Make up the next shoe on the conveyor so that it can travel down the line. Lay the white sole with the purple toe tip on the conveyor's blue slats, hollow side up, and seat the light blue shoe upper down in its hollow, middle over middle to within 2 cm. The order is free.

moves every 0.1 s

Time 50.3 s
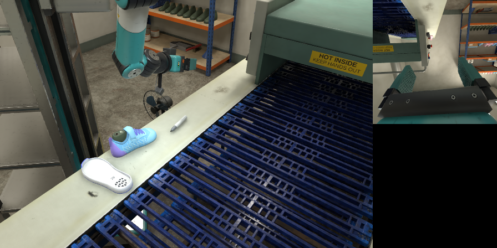C537 R498612489554535576417514553094e472533418

hold
R498502494500503501500
R494505486499507502500
R489510474498512503500
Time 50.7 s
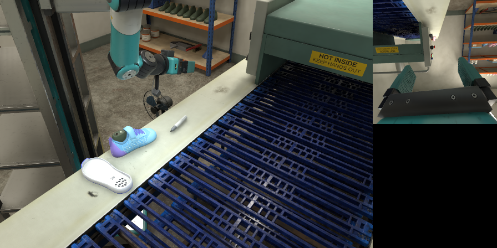C537 R497613486558536573419513557094e469533415

R485514464497517504500
R482516456497521505500
R480517453497522506500
R480518453498522507500
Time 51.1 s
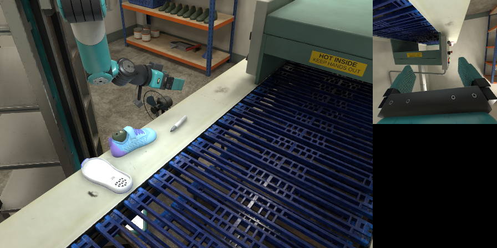C537 R488620466574544550440510580094e446537406

R480518452498523507500
R480518452499523506500
R479517452499523506500
R478518452499523507500
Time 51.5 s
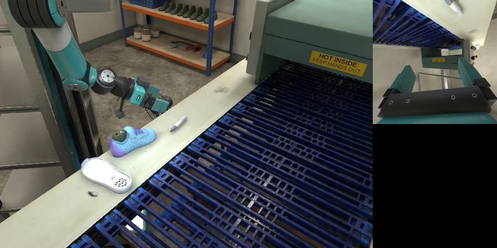C537 R480628446582552523469507595094e424539403

R478518452500523507500
R478518452501523507500
R478517452501523507500
R477517451501523507500
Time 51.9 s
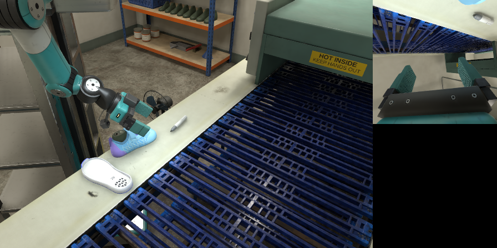C537 R471634428581559500497504600094e412540404

R477517452502523506500
R477517452503523506500
R476518452503524506500
R477517454503523506500
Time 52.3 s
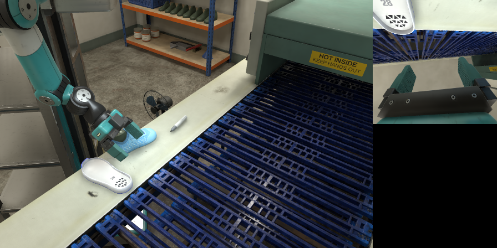C537 R461642407571566476531501595094e407540405

R480515460503520505500
R485511468502516504500
R490507480501510502500
R494504489501506501500
